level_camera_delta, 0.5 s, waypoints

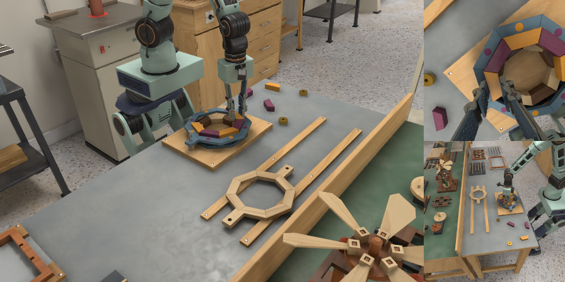R 49 588 1020, 1 100 0, -90 1 -43, 23. Base. Camera 662, -3 56 83, 100 5 0

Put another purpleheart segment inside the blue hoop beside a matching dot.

R501483502500499501511 B500500500
